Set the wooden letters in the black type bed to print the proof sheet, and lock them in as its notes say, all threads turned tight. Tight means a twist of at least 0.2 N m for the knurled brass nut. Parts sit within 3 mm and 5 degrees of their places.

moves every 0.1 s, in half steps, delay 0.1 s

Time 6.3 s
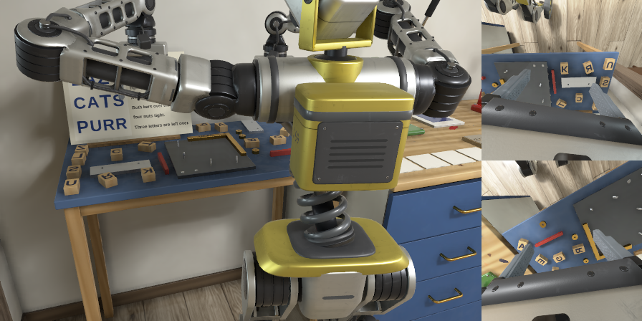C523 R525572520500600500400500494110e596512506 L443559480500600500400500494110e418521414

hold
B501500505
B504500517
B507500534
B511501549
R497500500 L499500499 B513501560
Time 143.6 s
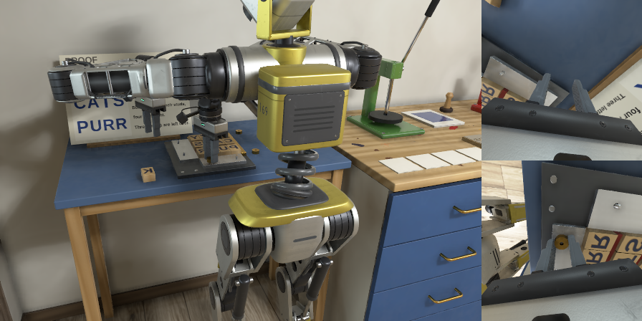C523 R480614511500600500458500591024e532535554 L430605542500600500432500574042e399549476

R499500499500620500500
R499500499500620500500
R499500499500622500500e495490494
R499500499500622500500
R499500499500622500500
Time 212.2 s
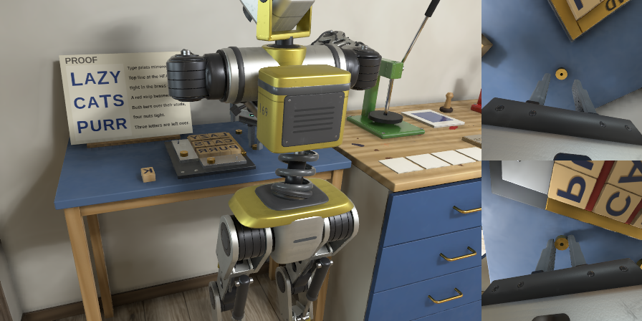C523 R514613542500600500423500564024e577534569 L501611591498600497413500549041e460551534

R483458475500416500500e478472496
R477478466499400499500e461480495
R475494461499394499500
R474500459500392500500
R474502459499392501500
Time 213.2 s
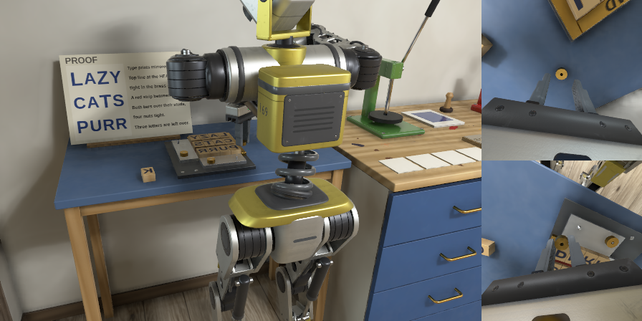C523 R502606523500600500458500409024e555533565 L501611591498600497413500549041e460551534

R477502466499400501500e464502487
R484502477500420500500
R491502484500446500500
R496500493500472500500
hold
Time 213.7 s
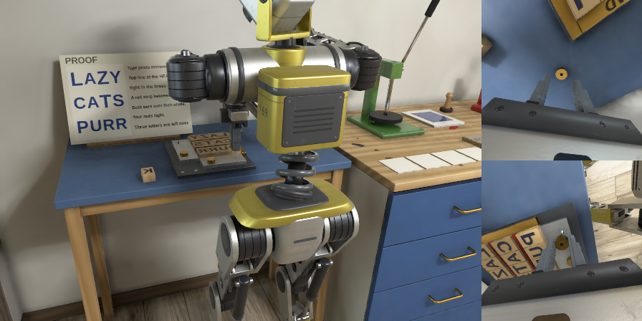C523 R497607516500600500528500404024e549533563 L501611591498600497413500549041e460551534

hold
R503502503
R506506503
R508518503
R507526502
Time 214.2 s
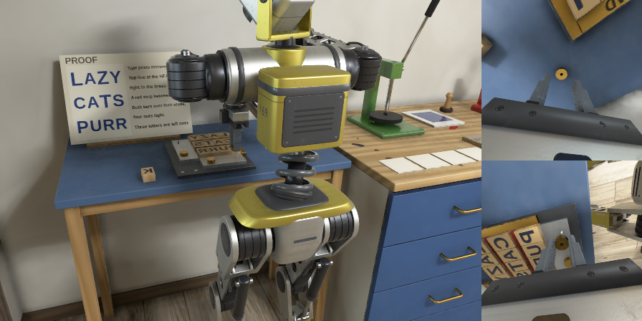C523 R498608517500600500529500404024e550534563 L501611591498600497413500549041e460551534

R503526500
R500520500
R500516500
R500512500
hold
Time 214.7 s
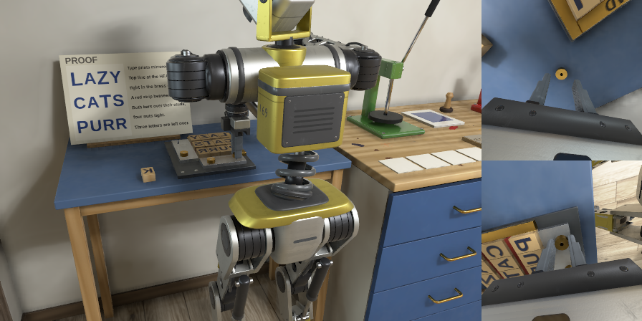C523 R499614517500600500529500404024e549537564 L501611591498600497413500549041e460551534

hold
L500500500501500499500
L500504500
L500514500503498497500e492502497
L500524500503496497500e492504497
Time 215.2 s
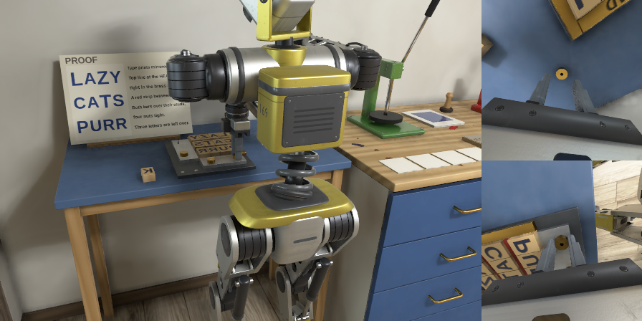C523 R499614517500600500529500404024e549537564 L501611591499600498413500549041e459551534

L499534499503498497500
L500540500
L500532500
L500522500
hold
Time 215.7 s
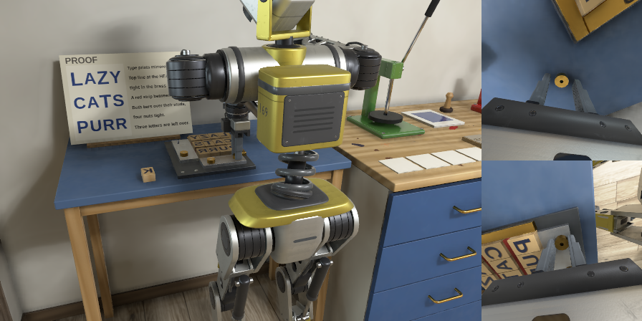C523 R499614517500600500529500404024e549537563 L501620591501600500412501548041e458555533

hold
hold
L500500500500500500477
hold
hold
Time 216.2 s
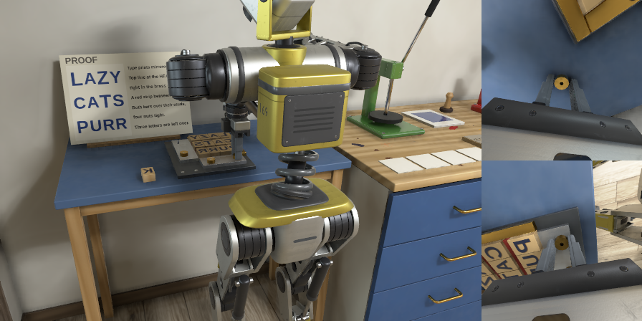C523 R499614517500600500529500404024e549537563 L501620591500600500412500548024e459555533

hold
L500494500
L500482500
L497462497500494500490
L490442492500484500500
L475436482500462500500
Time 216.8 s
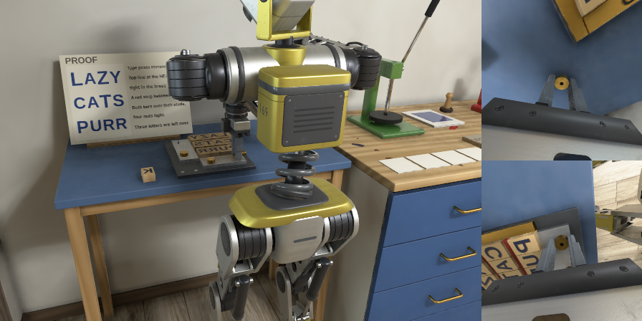C523 R499614517500600500529500404024e549537563 L501615590500600500411500545024e456552533

L456446467500434500500
L439464451500416500500e416484474
L426484440497406500500e404488460
L418498434497402500500
L417504433497402500500
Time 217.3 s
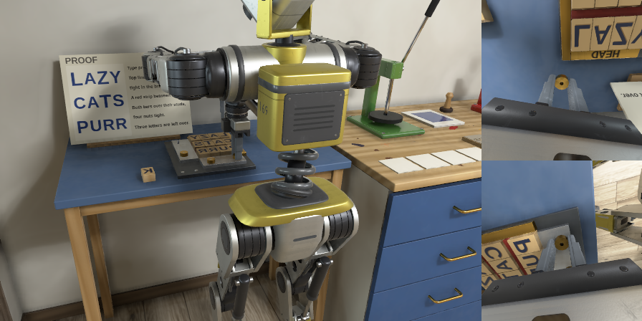C523 R499614517500600500529500404024e549537564 L486605579500600501402500478024e433548525

L417502433500402500500
L418506431500402500500
L418508431499402499500
L418506434497402500500e433502421
L421504437497402500500e441498421
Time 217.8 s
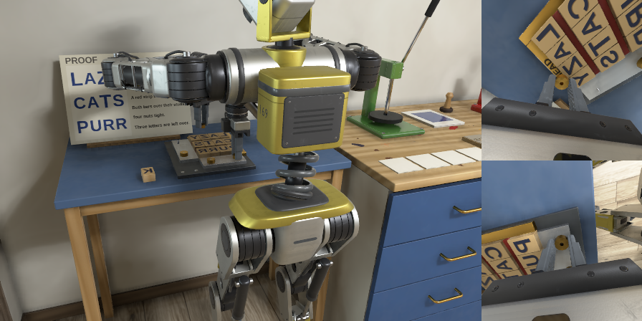C523 R499614517500600500529500404024e549537564 L464606561500600501457501410024e413550506

L428504442499404501500e450494424
L441506451499416501500
L460502468500438500500
L478502482499464499500
hold
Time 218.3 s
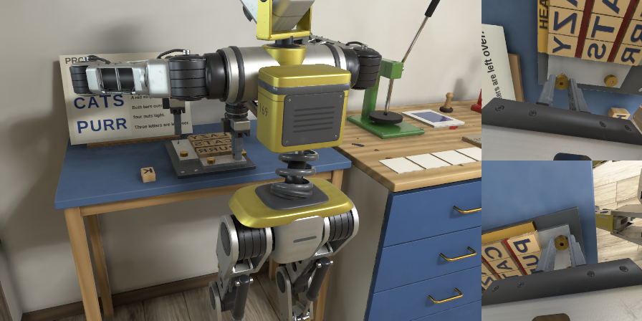C523 R499614517500600500529500404024e549537564 L449607548500600500528500404024e404550491

hold
hold
L504502502501500501500
L506506503
L507518502
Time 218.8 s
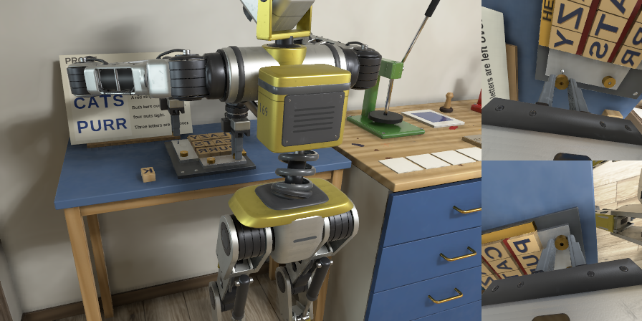C523 R499614517500600500529500404024e549537563 L449607548500600500531500405024e404550491

L506526503
L504526502
L500520500
L500516500
L500512500
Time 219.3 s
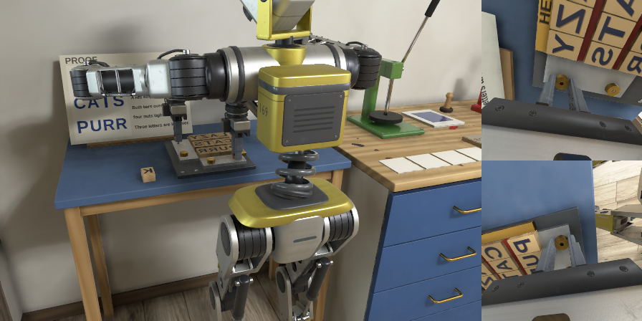C523 R499614517500600500529500404024e549537563 L449613548500600500531500405024e405552492

hold
hold
R500500500500530500500 L500502500500530500500
R500500500500564500500 L500502500500564500500
R500500500501594501500 L500502500500594500500e500490503
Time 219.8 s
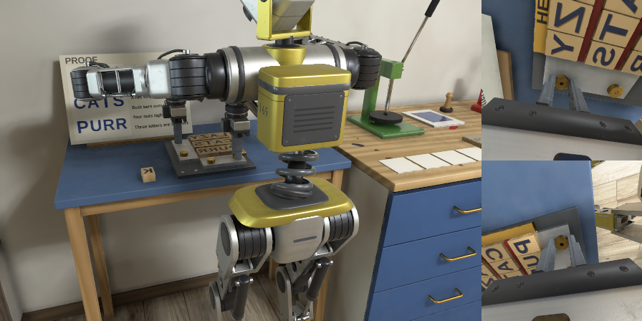C523 R499614517500600500514500401024e549537564 L450614548500600500516500401024e405553492

R500500500501612501500 L500502500500612500500
R500500500500618500500 L500502500500620500500
R500500500500620500500 L500502500499622501500
R500500500500622500500 L500502500499622501500e501492504
R500500500500622500500 L500502500499622501500
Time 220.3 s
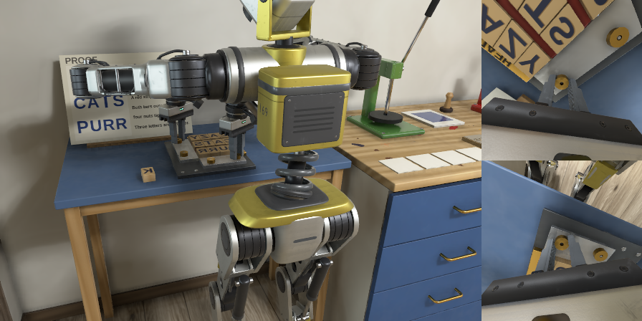C523 R499614517500600500422500437024e550540564 L450614548500600500423500436024e405551492

R500500500500622500500 L500502500500622500500
R500500500500620500500 L500502500500622500500
R500500500500620500500 L500502500499622501500e500490503
R500500500500622500500 L500502500499622501500
R500500500500622500500 L500500500499622501500
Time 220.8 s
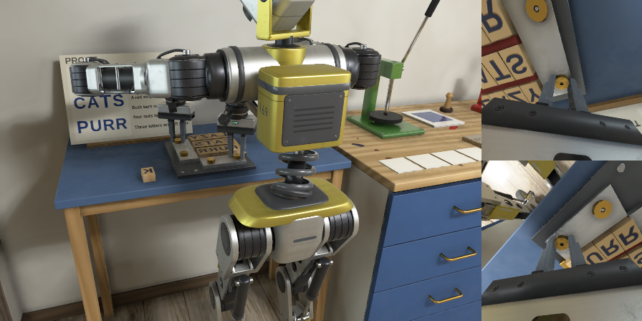C523 R499614517500600500409500542024e551543564 L449614548500600500409500542024e404549493

R500500500500622500500 L500500500500622500500
R500500500500622500500e503508500 L500500500500622500500e501492504
R500500500500622500500 L500500500500620500500
R500500500500622500500 L500500500500620500500
R500500500500620500500 L500500500500622500500
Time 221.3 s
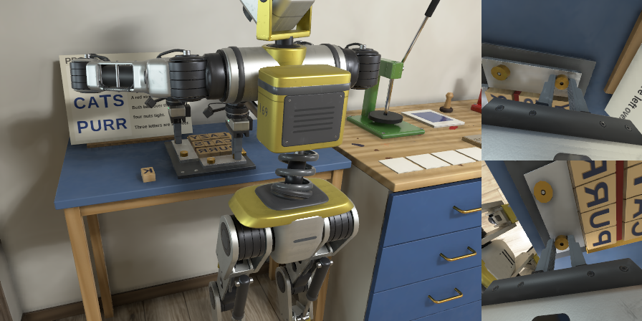C523 R499614517500600500499500600024e551547564 L449614548500600500498500600024e404548493

R500500500500620500500 L500500500500622500500e503488506
R500500500500622500500 L500500500499622501500
R500500500500622500500 L500500500500622500500
R500500500500622500500 L500500500500620500500
R500500500500622500500 L500500500500620500500
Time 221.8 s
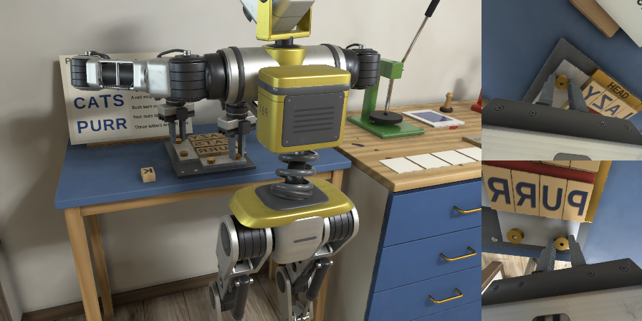C523 R499614517500600500590500544024e553552564 L449614548500600500589500545024e405546493

R500500500500614500500 L500500500500614500500e500494500
R500498500500578500500 L500500500500578500500
R500498500500538500500 L500500500500538500500
R500498500500514500500 L500500500500514500500
hold
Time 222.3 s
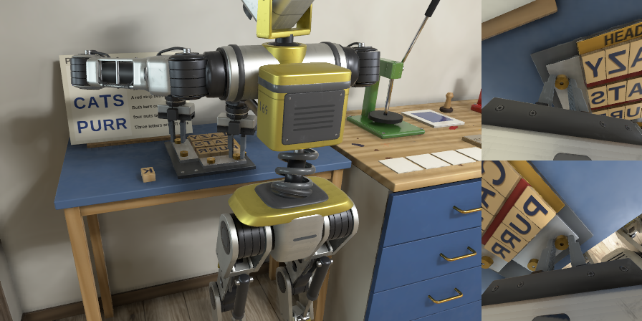C523 R499614517500600500597500475024e553555564 L449614548500600500597500477024e405546493

hold
R500500500500498500510 L500500500500496500510
R500500500500488500500 L500500500500488500500
R500500500500452500500 L500500500500452500500
R500500500500414500500 L500500500500414500500
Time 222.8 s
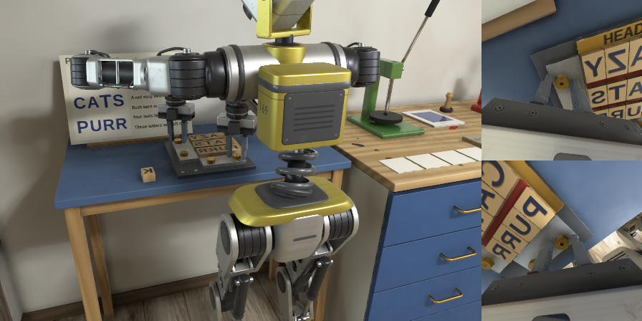C523 R499614517500600500598500482034e553554564 L450614548500600500599500483034e405546493

R500500500500394500500 L499500499500394500500e500502500
R501500499500388500500 L499500499500388500500
R501500499500386500500 L500500500500386500500
R500500500500386500500 L501500501500386500500e500504500
R500500500500386500500 L500502500500386500500
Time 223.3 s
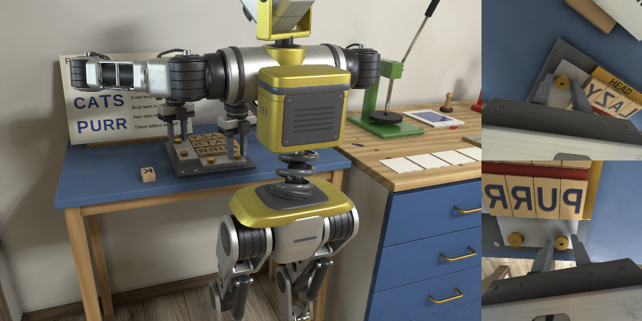C523 R499614517500600500569500572034e552550564 L449614548500600500568500574034e404547493

R500500500500386500500 L500500500500386500500
R500500500500386500500 L500500500500386500500e500500500
R500500500500386500500 L500500500500386500500
R500500500500386500500 L500500500500386500500
R500500500500386500500 L500500500500386500500
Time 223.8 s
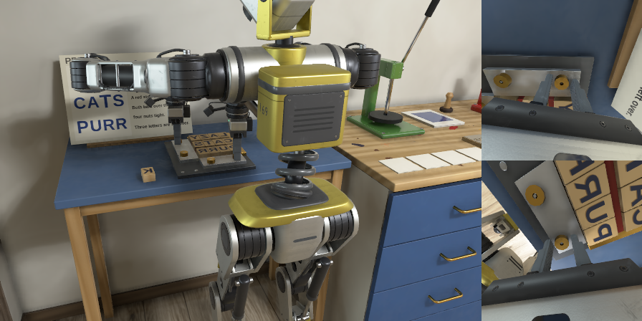C523 R499614517500600500471500596034e551545564 L449614548500600500469500595034e404548493

R500500500500386500500 L500500500500386500500e500502500
R500500500500386500500 L500500500500386500500
R500498500500386500500 L500500500500386500500
R500498500499386499500 L500500500500386500500
R500500500499386499500 L500500500500386500500e500502500
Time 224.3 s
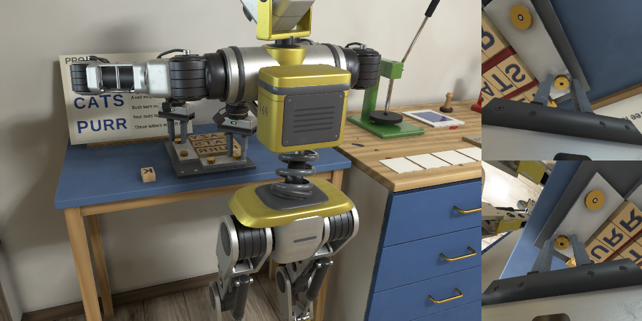C523 R499614517500600500403500522034e550542564 L449614548500600500402500520034e405550492

R500502500500386500500 L500500500500386500500
R500500500500386500500e496482498 L500500500501386499500
R500500500500386500500 L500500500501386499500
R500500500500386500500 L500500500500386500500
R500500500500386500500 L501500501500386500500e500504500
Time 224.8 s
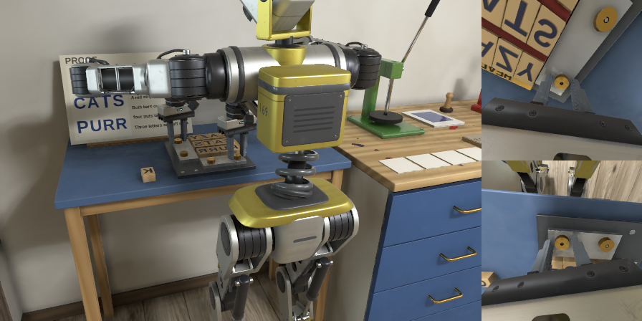C523 R499614517500600500432500426034e549539564 L449614548500600500434500425034e405551492

R500500500500386500500 L500500500500386500500
R500500500500386500500 L500500500500386500500
R500500500500386500500 L500500500500386500500e501502501
R500500500500394500500 L500500500500394500500
R500500500500432500500 L500500500500434500500
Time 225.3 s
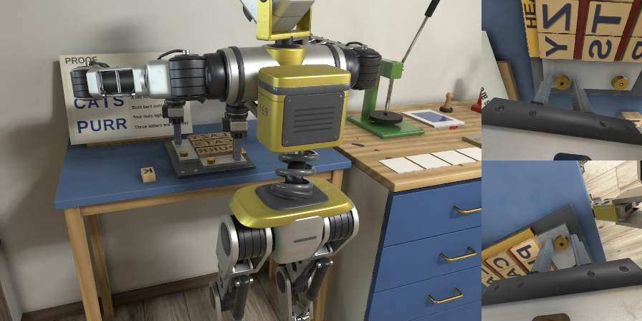C523 R499614517500600500530500405034e549537564 L449614548500600500532500405034e405552492

L500500500500476500500
hold
R500500500500500500500
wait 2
R500500500500504500484 L500500500500502500484
R500500500500512500500 L500500500500510500500
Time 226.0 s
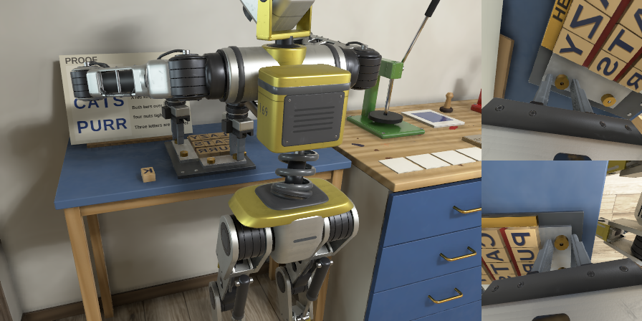C523 R499614517500600500548500413034e549537564 L449614548500600500550500413034e405553492

R500500500500538500500 L500500500500540500500
R500500500500570500500 L500500500500570500500
R500500500500598500500 L500500500500596500500
R500500500500614500500 L500500500500614500500e499488501
R500500500500620500490 L500500500500620500490
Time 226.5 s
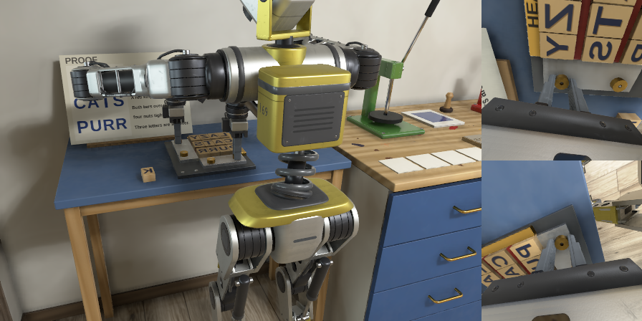C523 R499614517500600500492500400024e549538564 L450614548500600500494500400025e405552492

R500500500500620500500 L500500500500620500500
R500500500500622500500e500502500 L500500500500622500500
R500500500500622500500 L500500500500622500500
R500498500500622500500 L500500500500622500500
R500498500500622500500 L500500500500622500500e501488504
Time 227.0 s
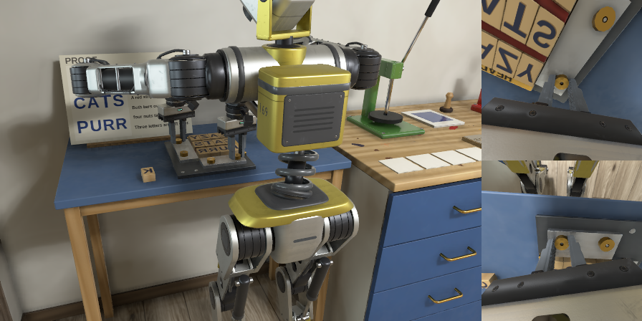C523 R499614517500600500407500463024e550540564 L449614548500600500408500462024e405550492

R500498500500622500500 L500500500500622500500
R500498500500620500500 L500500500500622500500
R500498500500620500500 L500500500500620500500
R500498500500622500500 L500500500500620500500
R500498500500622500500 L500500500500622500500e501490504
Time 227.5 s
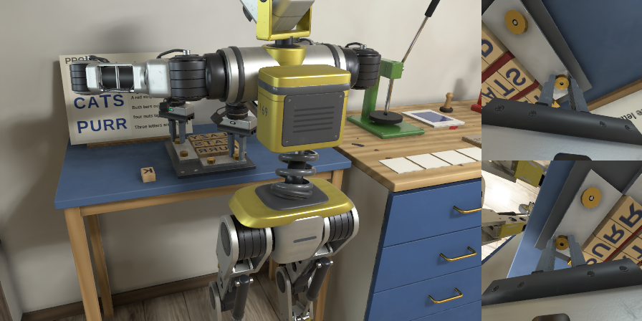C523 R499614517500600500426500568024e551544564 L449614548500600500425500566024e404549492

R500498500500622500500 L500500500500622500500
R500498500500622500500 L500500500500622500500
R500498500500622500500 L500500500500622500500
R500498500500622500500 L500500500500622500500e500494500
R500498500500622500500 L500500500500622500500
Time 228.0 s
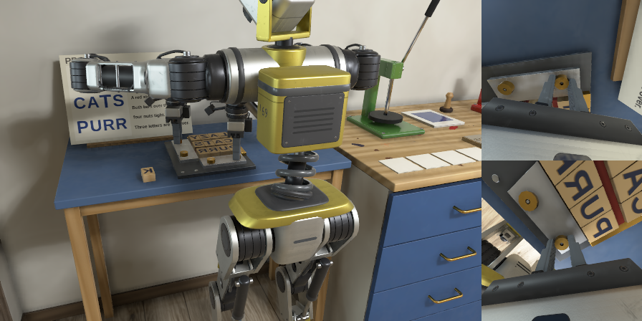C523 R499614517500600500529500596024e552548564 L449614548500600500528500596024e404547493

R500498500500620500500 L500500500501622501500
R500498500500620500500 L500500500500620500500
R500498500500622500500 L500500500500620500500e500488503
R500498500500622500500e501514499 L500500500500622500500
R500498500500618500500 L500498500500618500500
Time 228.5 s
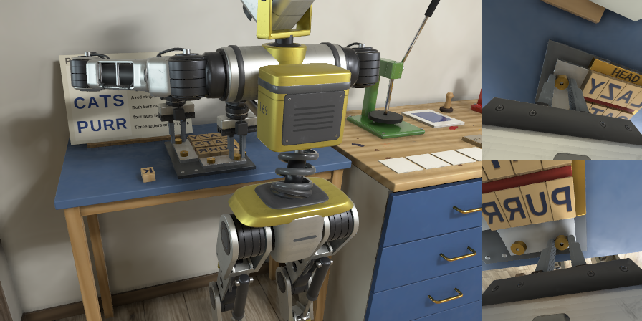C523 R499614517500600500599500515024e553553564 L449614548500600500599500517024e405545493

R500498500500606500500 L500498500500606500500
R500498500500566500500 L500498500500566500500
R500498500500526500500 L500498500500526500500
hold
hold
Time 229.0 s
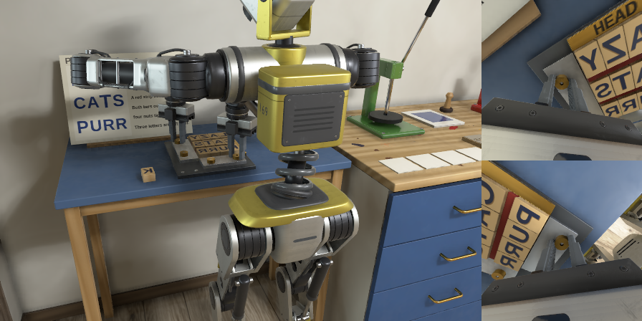C523 R499614517500600500589500454024e553555564 L450614548500600500590500456024e405545494

hold
hold
R500496500
hold
L500496500
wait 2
R500496500500496500510 L500496500500496500510
R500496500500486500500 L500496500500486500500
R500496500500452500500 L499498499500452500500
R501500499500416500500 L500502497500416500500
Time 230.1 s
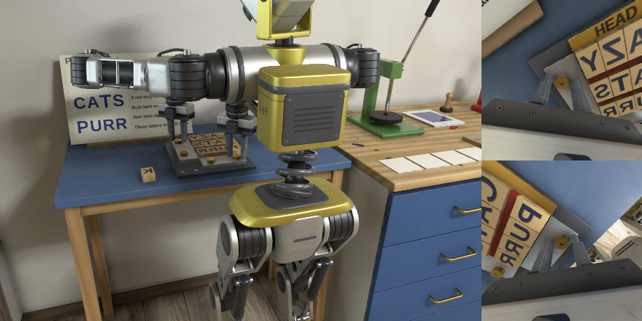C523 R499614517500600500595500469034e553554564 L449613548500600500596500471034e405545493

R500500500500394500500 L500502500500396500500
R499500499500388500500 L500500500500388500500e499498499
R500500500500386500500 L500500500500386500500
R501502499500386500500 L500500500500386500500
R500500500500386500500 L500500500500386500500
